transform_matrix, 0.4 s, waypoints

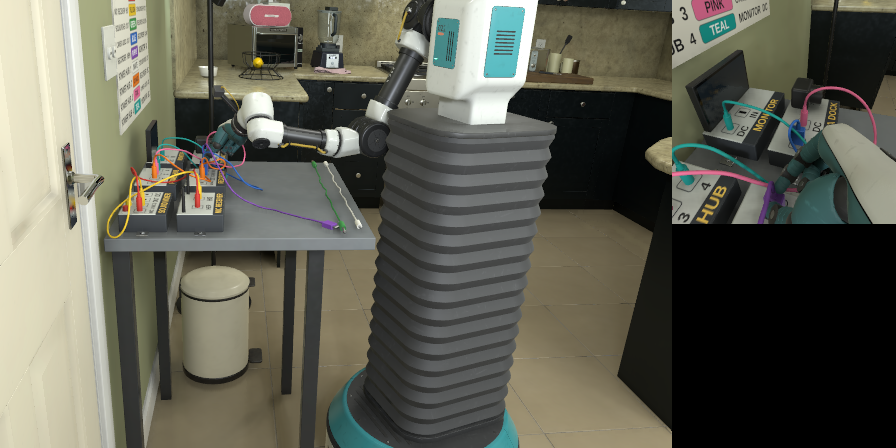R 538 -362 932, 57 -18 -80, -30 -96 1, 3, tips 15 31 124, 17 54 122, 6 44 74, -10 40 66, -21 39 59. Base. Camera 943 1206 1338, -43 -84 -34, -90 44 6
matrix: 0.764 -0.295 0.574 0.538 -0.231 -0.955 -0.184 -0.362 0.603 0.008 -0.798 0.932; gripper: 0.003; thumb: 0.015 0.031 0.124; index: 0.017 0.054 0.122; middle: 0.006 0.044 0.074; ring: -0.010 0.040 0.066; little: -0.021 0.039 0.059
base: 0.000 0.000 0.000

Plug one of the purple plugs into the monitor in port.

matrix: 0.773 -0.292 0.563 0.543 -0.235 -0.956 -0.173 -0.363 0.589 0.002 -0.808 0.919; gripper: 0.008; index: 0.015 0.064 0.125; little: -0.021 0.040 0.059
